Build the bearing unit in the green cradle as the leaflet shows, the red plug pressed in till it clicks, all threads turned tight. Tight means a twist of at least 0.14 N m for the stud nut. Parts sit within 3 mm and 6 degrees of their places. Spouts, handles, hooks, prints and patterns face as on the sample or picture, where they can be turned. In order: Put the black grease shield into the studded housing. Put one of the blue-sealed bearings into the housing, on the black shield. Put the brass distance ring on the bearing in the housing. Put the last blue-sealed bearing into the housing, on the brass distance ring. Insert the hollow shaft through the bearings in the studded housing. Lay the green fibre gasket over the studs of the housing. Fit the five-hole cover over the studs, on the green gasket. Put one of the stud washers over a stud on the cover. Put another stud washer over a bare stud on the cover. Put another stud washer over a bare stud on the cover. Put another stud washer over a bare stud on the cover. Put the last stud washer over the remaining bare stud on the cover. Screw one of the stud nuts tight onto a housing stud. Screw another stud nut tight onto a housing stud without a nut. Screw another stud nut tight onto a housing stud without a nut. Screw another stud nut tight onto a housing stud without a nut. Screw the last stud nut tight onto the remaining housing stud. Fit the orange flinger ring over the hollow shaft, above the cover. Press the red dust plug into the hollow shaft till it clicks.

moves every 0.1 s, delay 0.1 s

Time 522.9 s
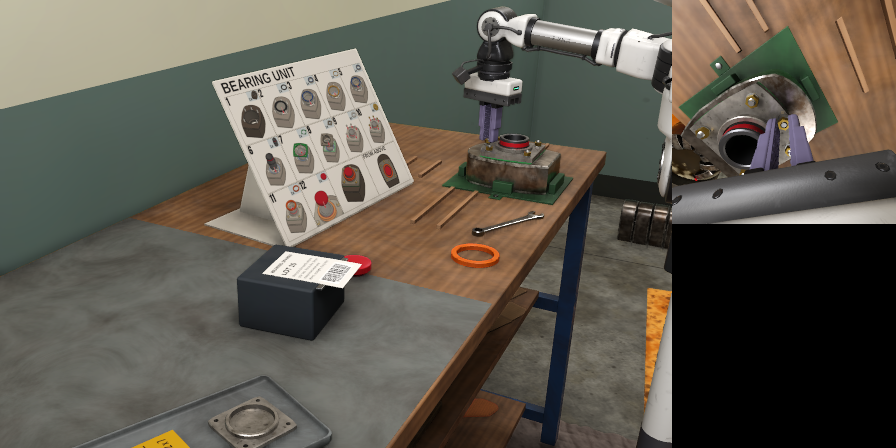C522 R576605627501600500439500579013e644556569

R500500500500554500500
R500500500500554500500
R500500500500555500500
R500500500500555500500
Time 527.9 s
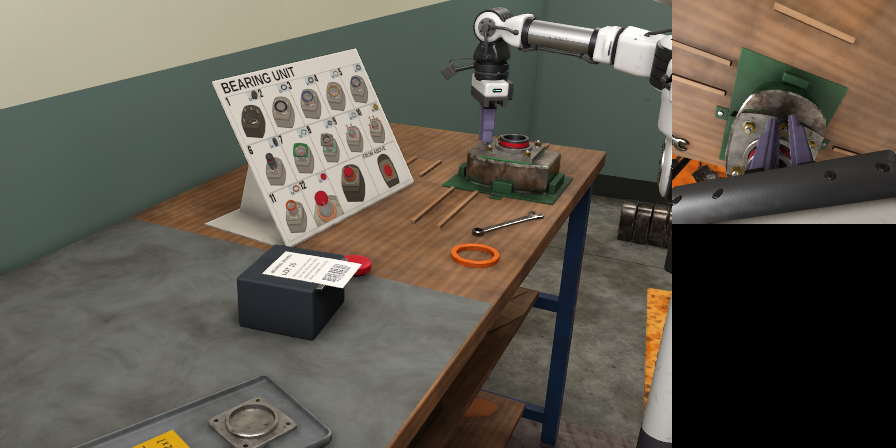C522 R574605627501600500512500599013e643554569

R501501504500561500500
R502501504500560500500
R502501503500560500500
R503501503500561500500
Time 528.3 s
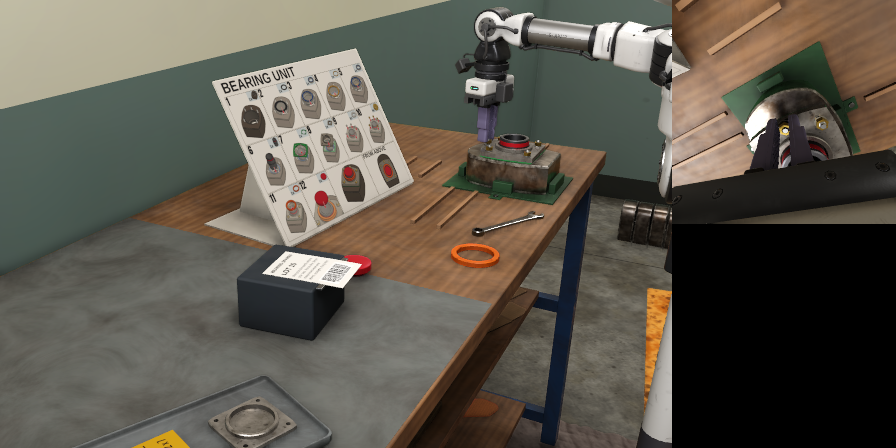C522 R575605629500600500575500566013e642552569

R503501502500557500506e501496499
R502501502501538500500
R501501501501516500500
hold
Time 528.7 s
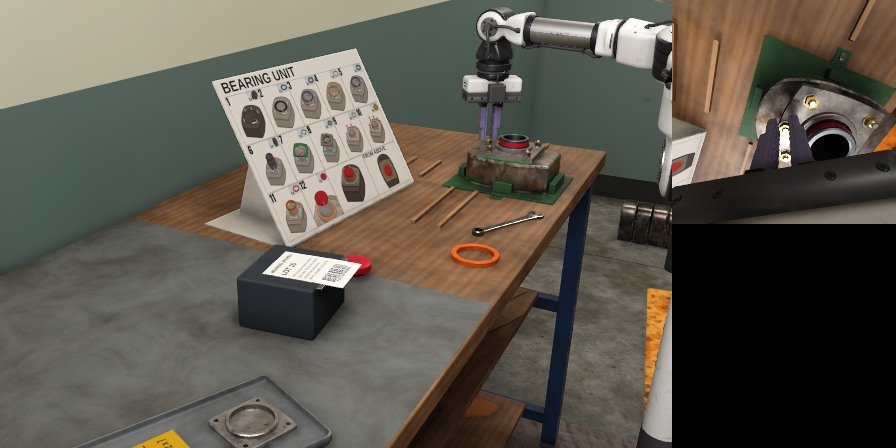C522 R576605629500600500600500508013e642550568

hold
hold
hold
hold
R498500500500477500500
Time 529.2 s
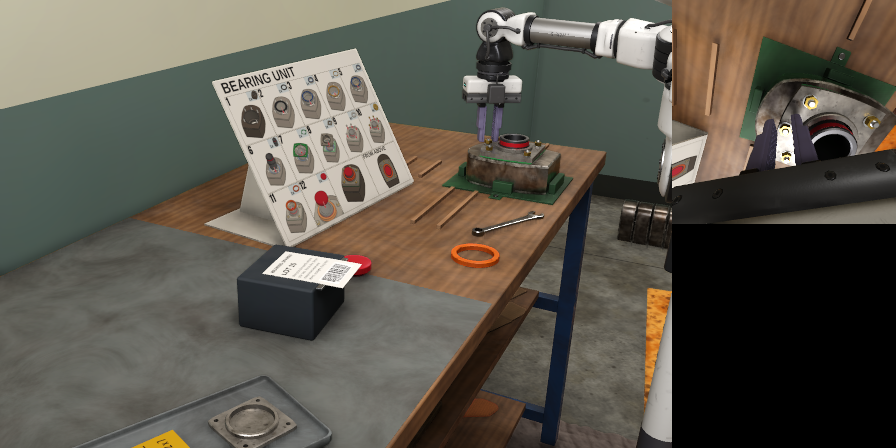C522 R576605629500600500600500507019e643550568

R497500499500453500500
R496500498500440500500
R497500498500440500500
R497499497500440500500
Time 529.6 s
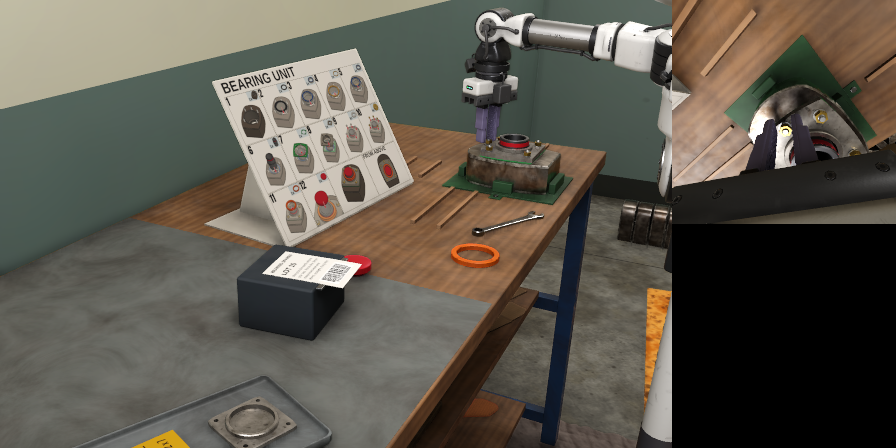C522 R575605629500600500578500563019e642552569

R498500496500439500500
R499500496500439500500
R500500496500439500500
R501500496500440500500
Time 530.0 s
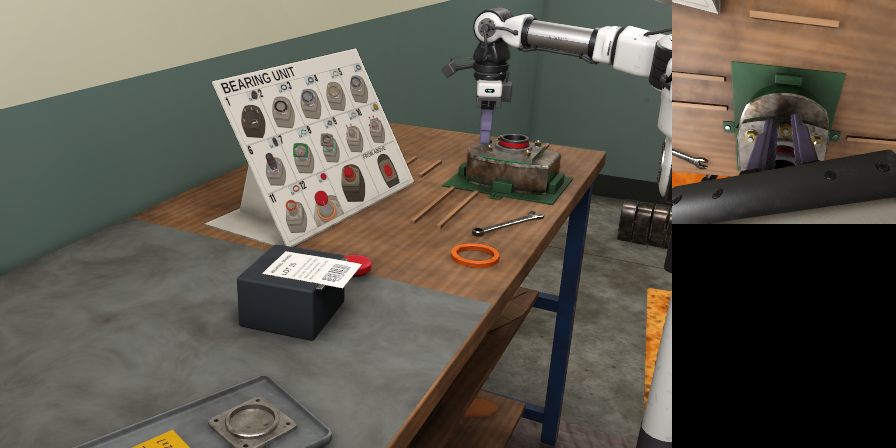C522 R574605627500600500505500600019e643554569

R501500496500443500492
R501500498500463500500
R500500499500484500500
hold
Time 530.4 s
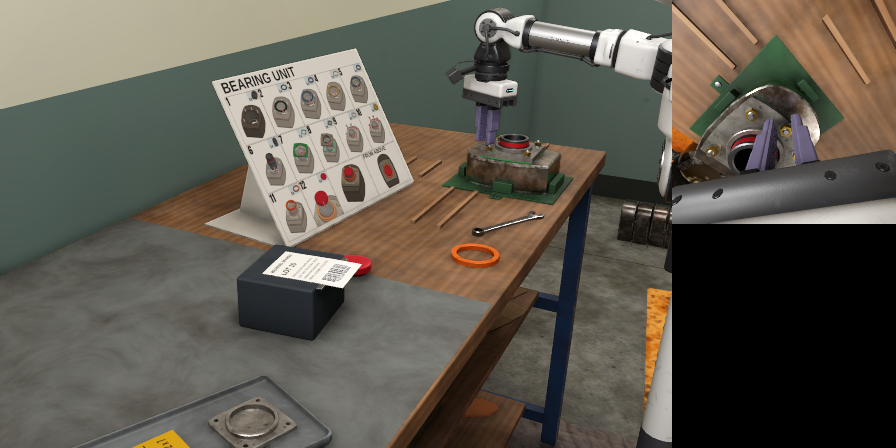C522 R574605626500600500445500583019e644556569

hold
hold
hold
hold
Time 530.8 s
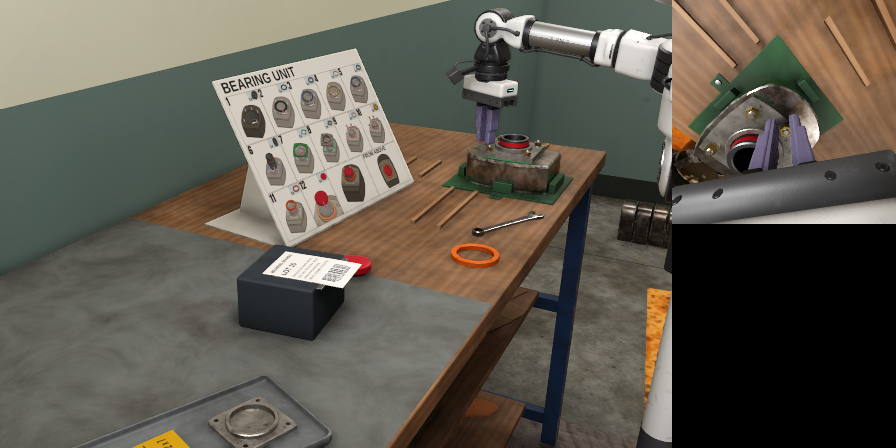C522 R574605626500600500444500583013e644556569

hold
hold
R500500502500523500500
R500500503500547500500
R500500504500560500500
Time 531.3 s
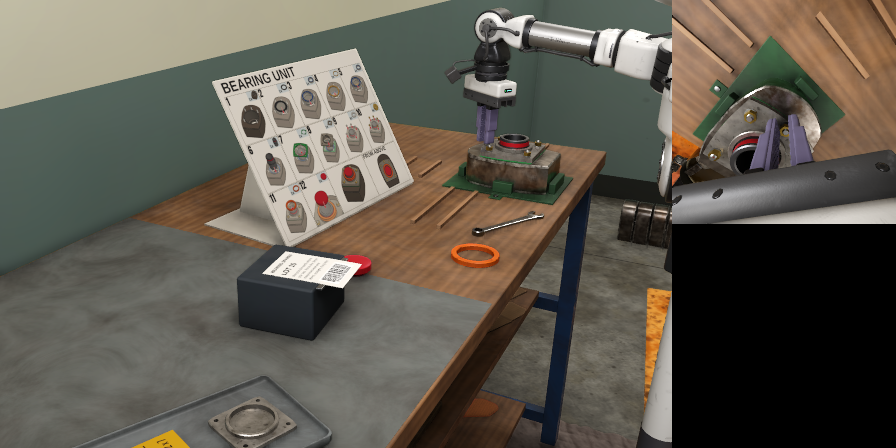C522 R574605626500600500460500592013e644556569

R501500504500561499500
R502500504500561499500
R502500504500562500500
R503500503500562500500
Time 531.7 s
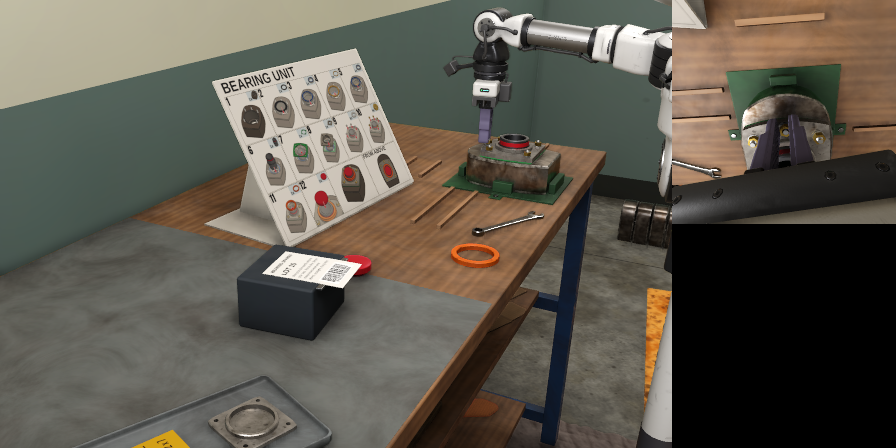C522 R574605628500600500541500591013e642553569

R504500503500561500500
R504500502499561500500e500496499
R504500501500557500506e501497499
R503500500500537500500
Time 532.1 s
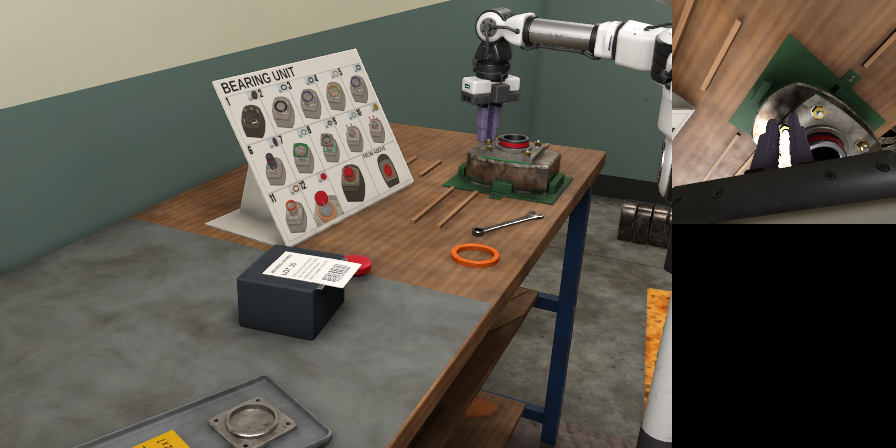C522 R575605629500600500596500529013e642551569

R502500500500515499500
hold
R499500499500500500500
hold
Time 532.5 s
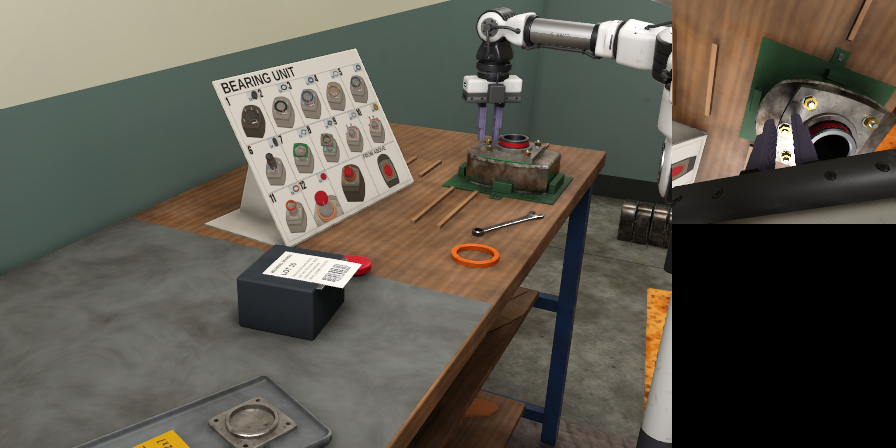C522 R576605629501600500600499507019e643551568

hold
R500500500
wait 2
R498500500500477500500
R497500499500454500500
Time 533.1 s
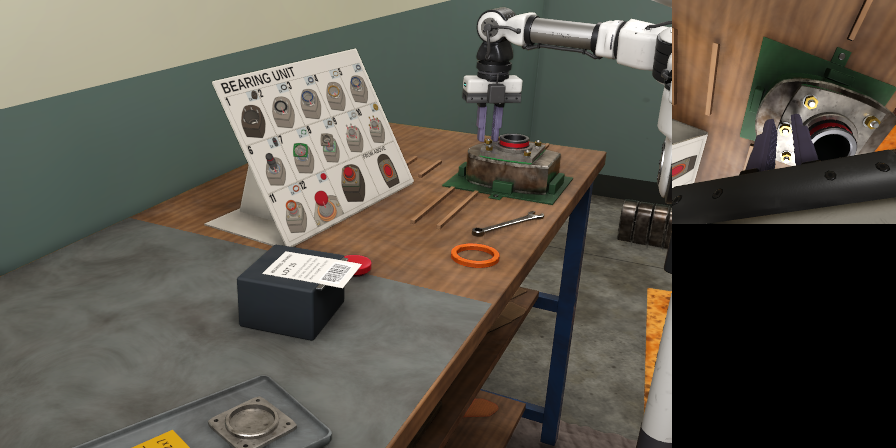C522 R576605629500600500600500507019e643551568

R496500498500440500500
R497500498500439500500
R497500497500439500500
R498501496500440500500
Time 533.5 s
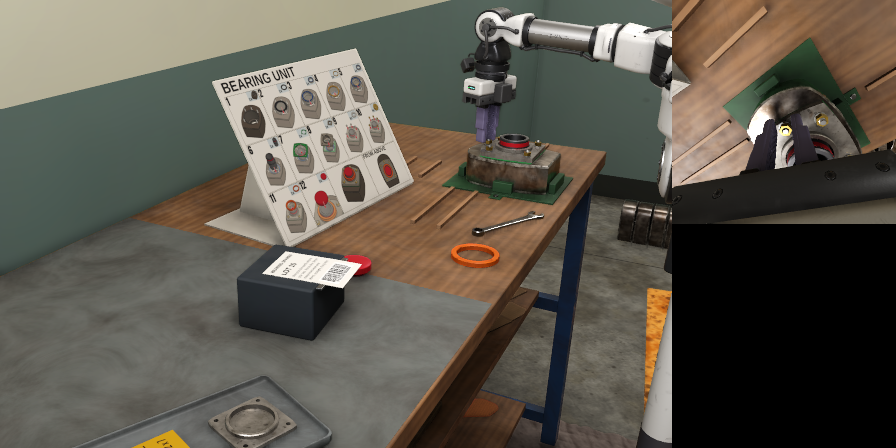C522 R575605628500600500563500578019e642554569

R499500496501440500500
R500500496501440500500
R501500496500439500500
R501500496500443499492
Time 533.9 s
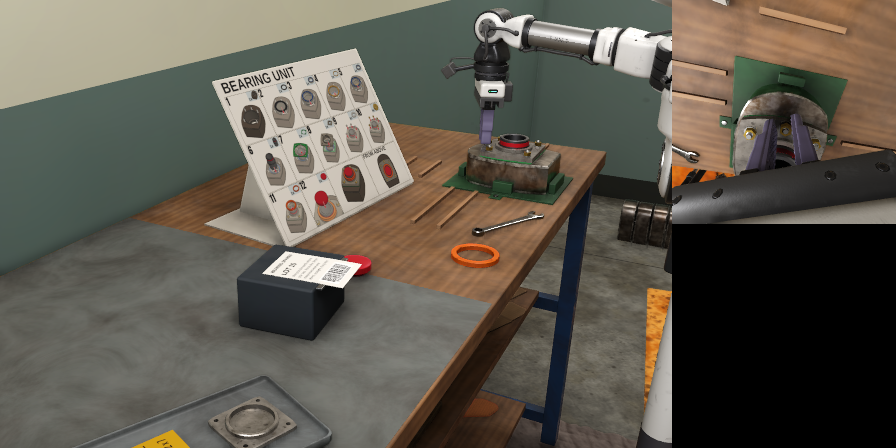C522 R574605627500600500495500600019e643555569

R501500498500462500500
R500500499500484500500
hold
hold
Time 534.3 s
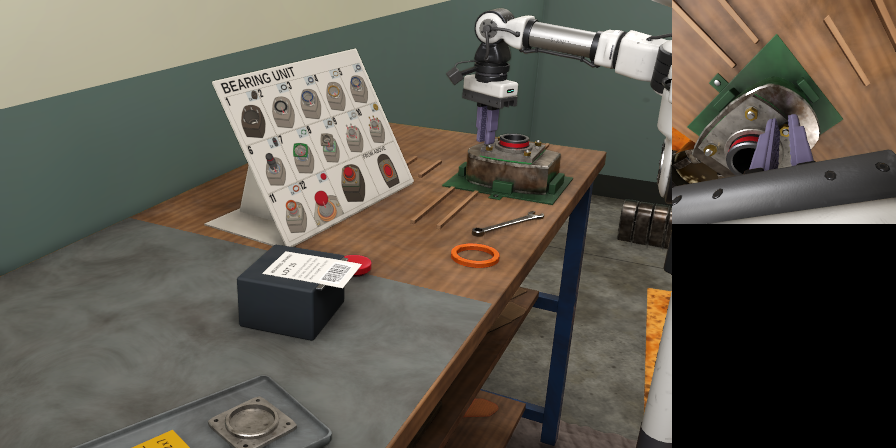C522 R574605626500600500444500583013e644556569

hold
R500500502500524500500
R500500503500547500500
R500500504500560500500
R501500504500561500500
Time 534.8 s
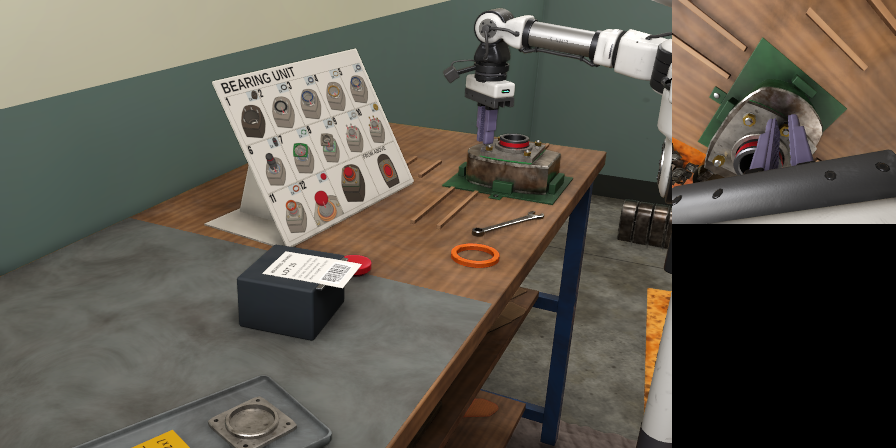C522 R574605627500600500470500595013e643556569

R502500504500561500500
R502500504499562500500
R503500503499562500500
R504500503500561499500
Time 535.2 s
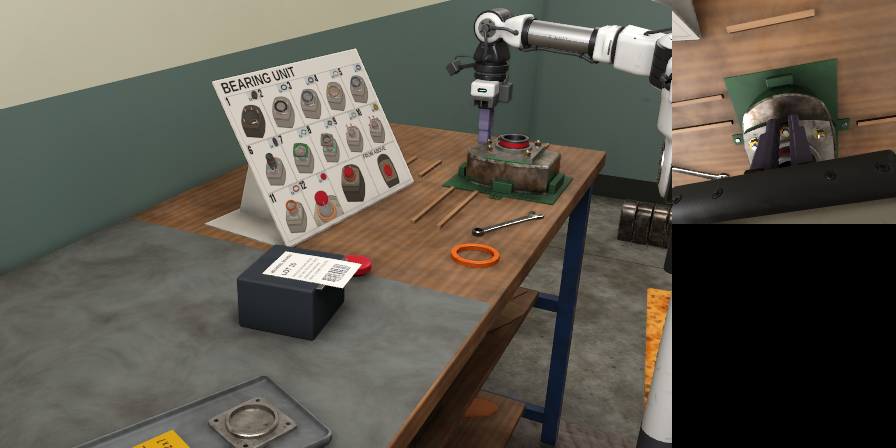C522 R574606628500600500551500586013e642553569

R504500502500561499500
R504500501500557500506
R503500500500537500500
R502500500500516500500
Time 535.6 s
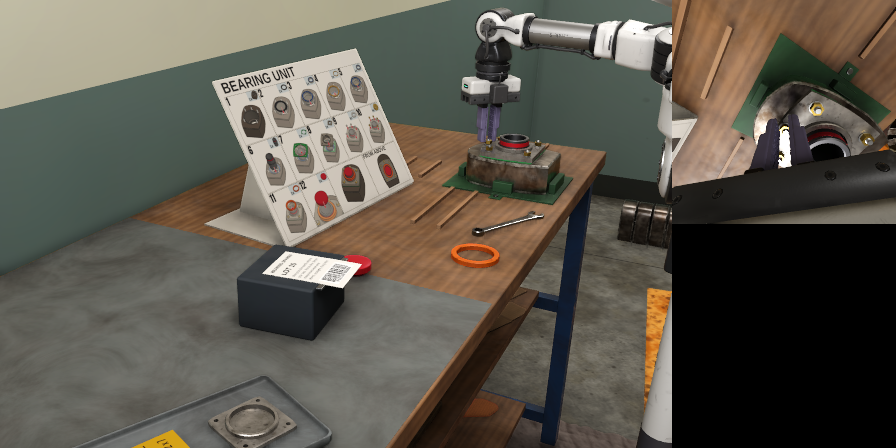C522 R576606629500600500598500521013e643551568

hold
hold
hold
R498500499500476500500
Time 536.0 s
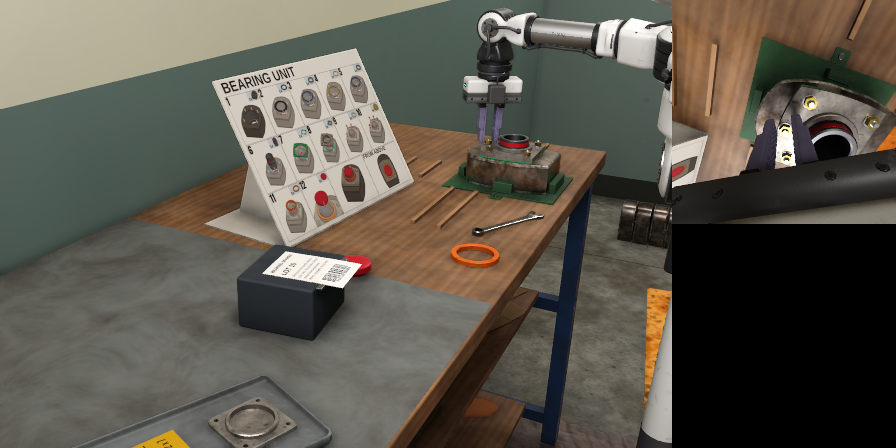C522 R576606629500600500600500506018e643550568

R496500499500453499500
R496500498500440499500
R497500498500440500500
R498500497500439500500
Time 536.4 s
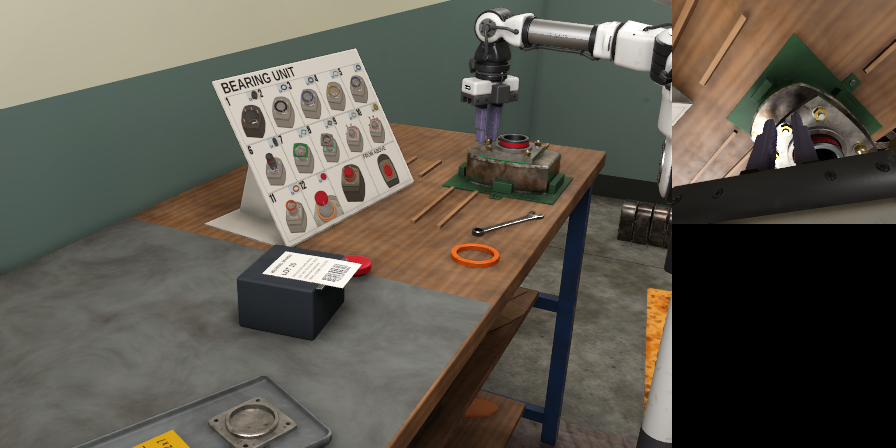C522 R575606629501600500584499554019e642552569

R498500496500439500500
R498500496500439500500
R500500496500440500500
R501500496500440500500
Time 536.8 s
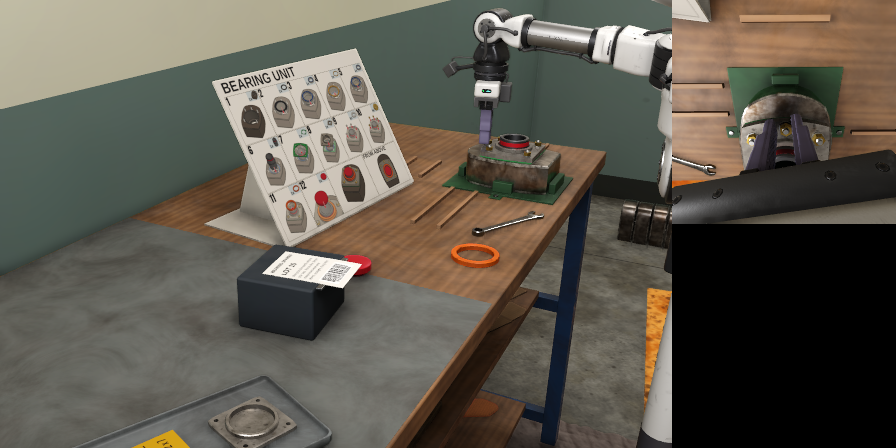C522 R574606627500600500515500599019e643554569

R501500496500443500492
R500500498500462500500
hold
hold
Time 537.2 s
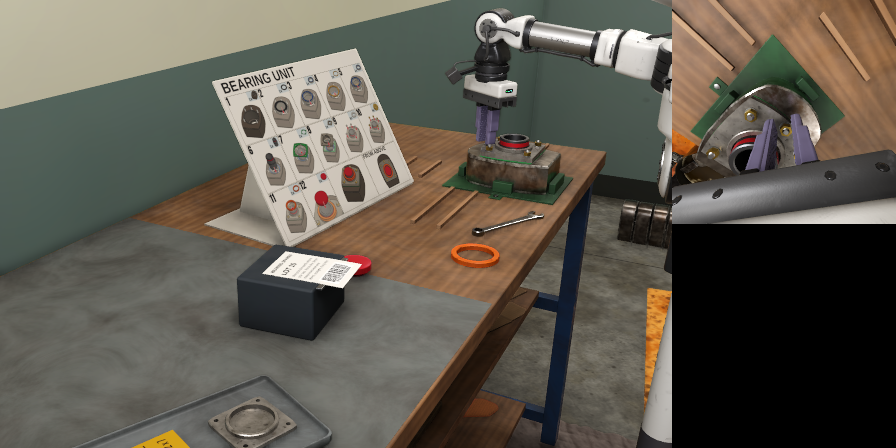C522 R574605626500600500446500584019e644556569

R501500500500500500500
hold
hold
hold
R500500502500523500500
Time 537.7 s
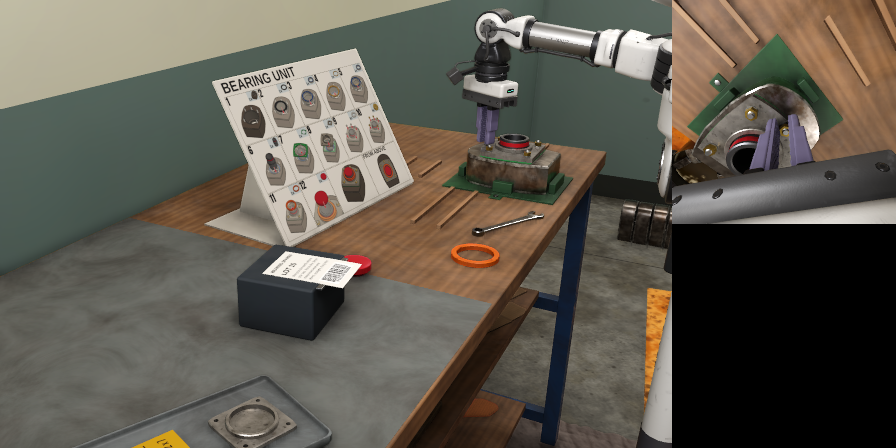C522 R574606626500600500444500583013e644556569

R500500503500547500500
R500500504500560500500
R501500504500561499500
R501500504500561500500
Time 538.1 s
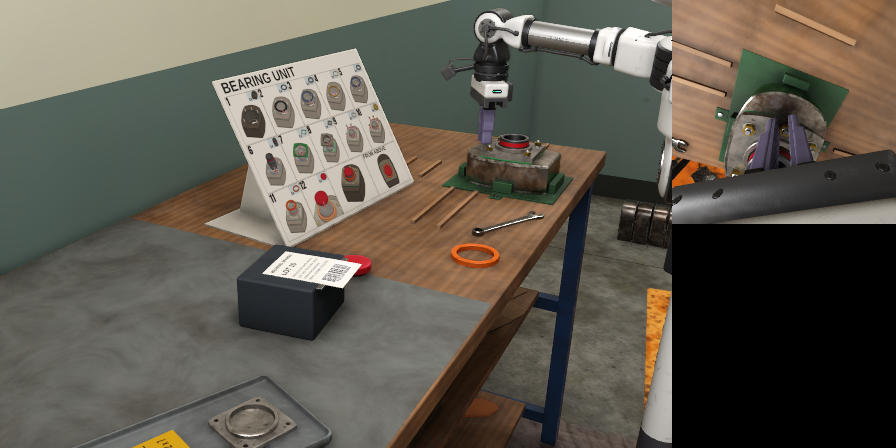C522 R574606627500600500501500600013e643555569

R502500504500562500500e498496500
R503500503500562500500e500499500
R504500503499561500500
R504500502499560500500
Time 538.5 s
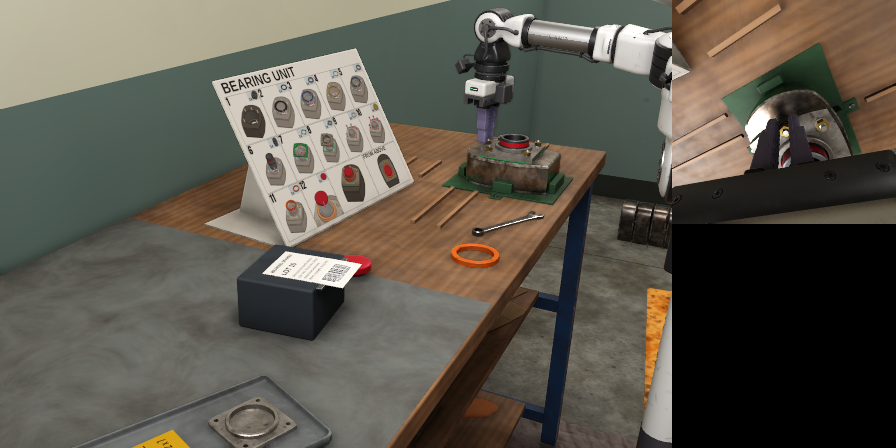C522 R575606629500600500575500566013e642553569

R504500501500557500505
R503500500500537499500
R502500500500516499500
R500500500
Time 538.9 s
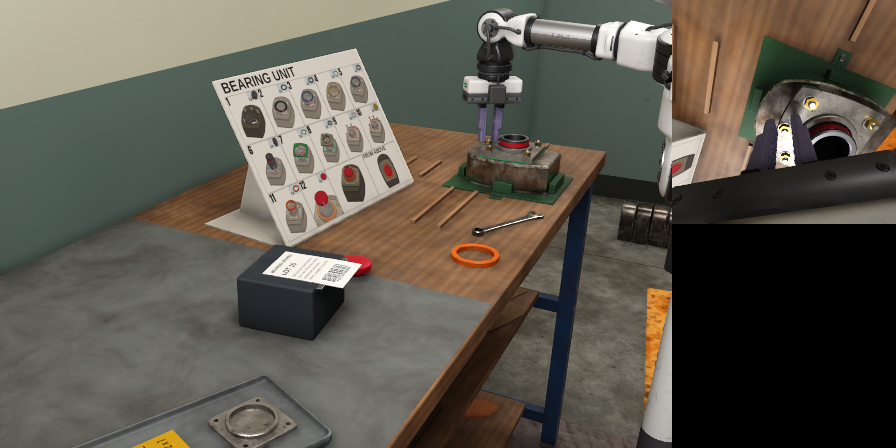C522 R576606629500600500600500508018e643551569

hold
hold
hold
R498500499500476500500
R497500499500453500500
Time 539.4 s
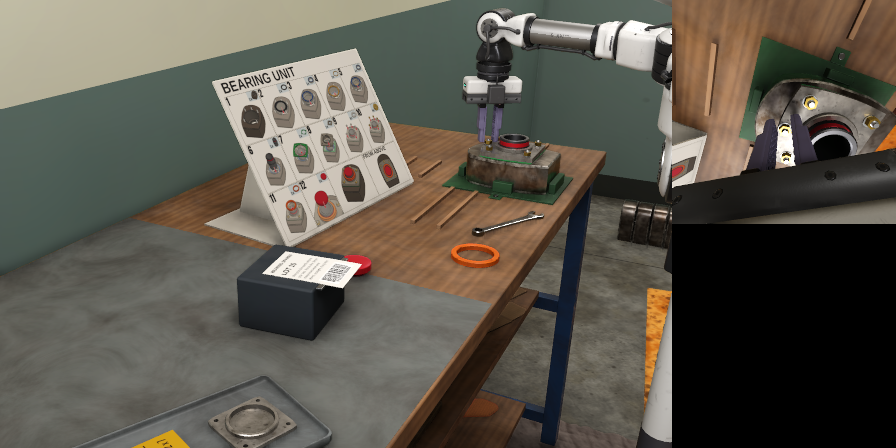C522 R576606629501600500600499507018e643551569

R496500498500440500500
R496500498500440500500
R497500497500440500500
R498500497500439500500
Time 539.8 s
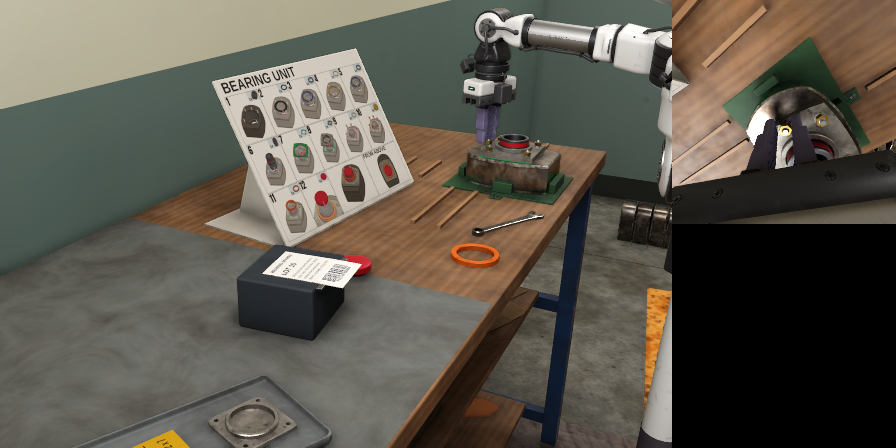C522 R575606628501600500563500578018e642554569

R499500496500439500500
R500500496500439500500
R501500496500440500500
R501500496500444500493
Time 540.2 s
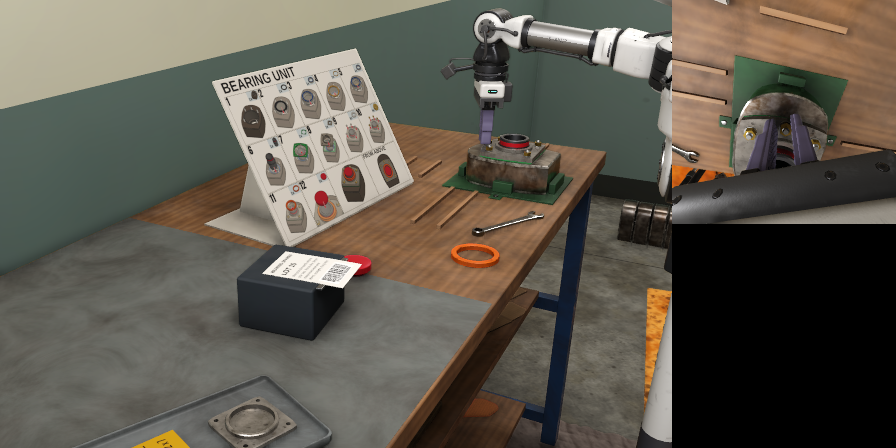C522 R574606627500600500494500600018e643555569

R501500497500463500500
R500500499500484500500
hold
R501500501
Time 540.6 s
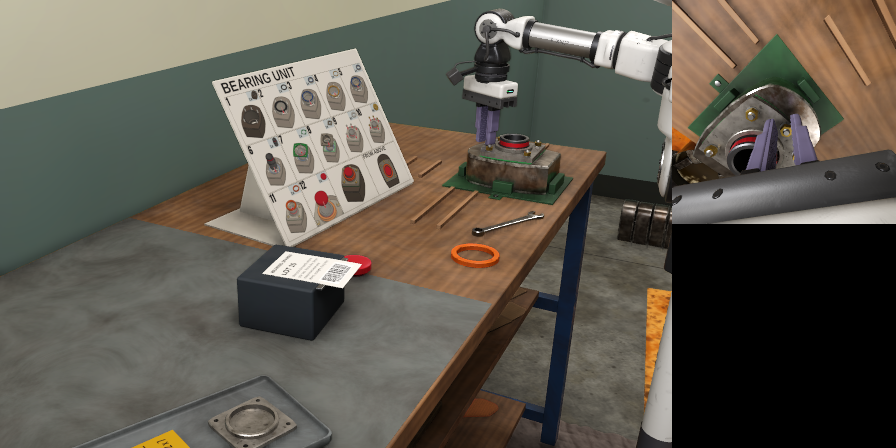C522 R574606626500600500444500583018e644557569

hold
hold
hold
R500500502500523500500
R500500503500547500500
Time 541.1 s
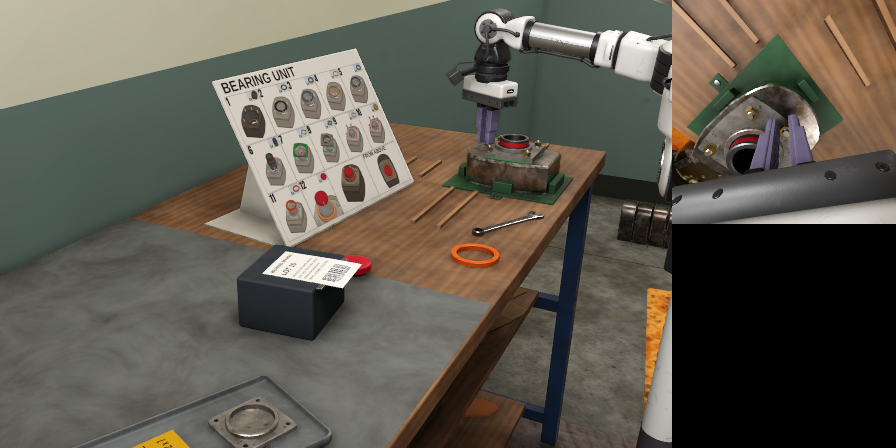C522 R574606626500600500445500583013e644557569

R500500504500560500500
R501500504500561500500
R502500504500562500500
R503500504499562500500
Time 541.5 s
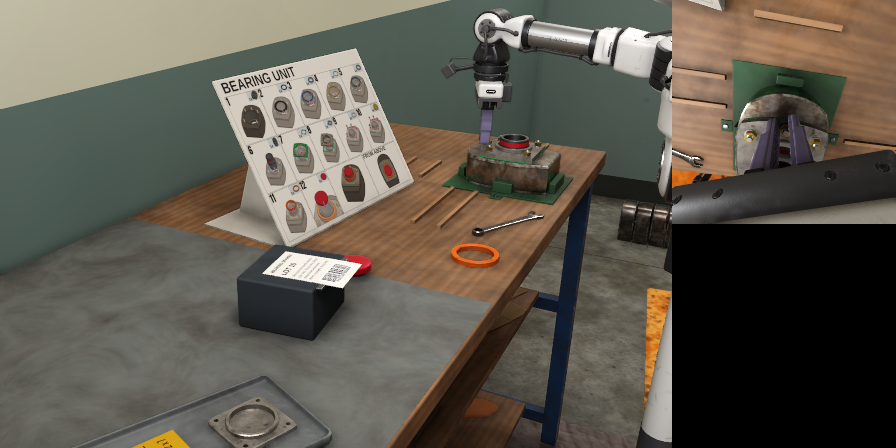C522 R574606628500600500521500598013e643555569

R503500503499562499500
R504500503499562499500
R504500502500562499500
R505500501500557500505
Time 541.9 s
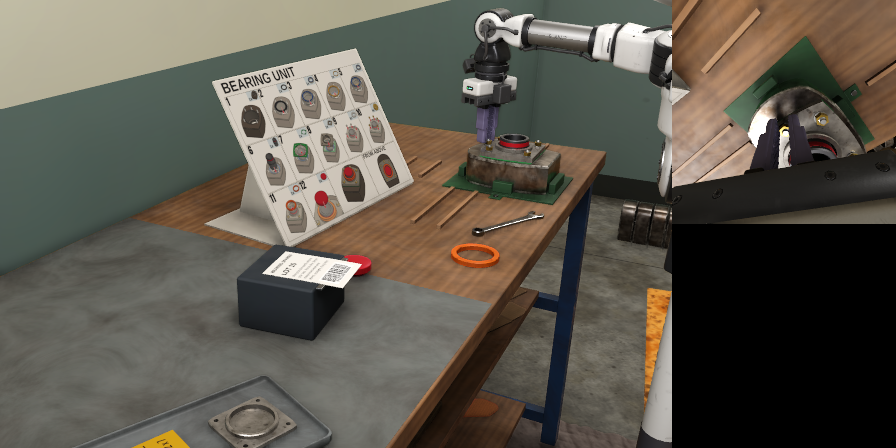C522 R575606629500600500587500549013e642552569

R503500500500537500500
R502500500500516500500
hold
hold
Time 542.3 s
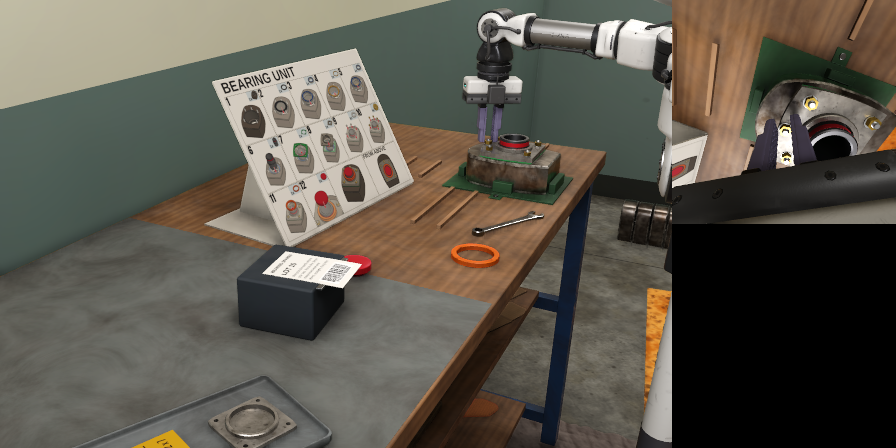C522 R576606629500600500600500506018e643551568

hold
hold
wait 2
R498500499500476500500
R497500499500453500500
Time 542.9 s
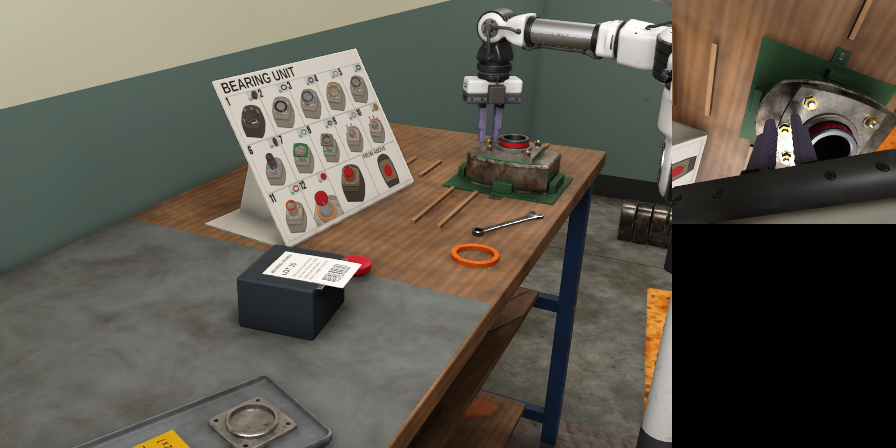C522 R576606629500600500600500508018e643551568

R496500498500440500500
R497500498500440500500
R497500497501440500500
R498500496501440500500
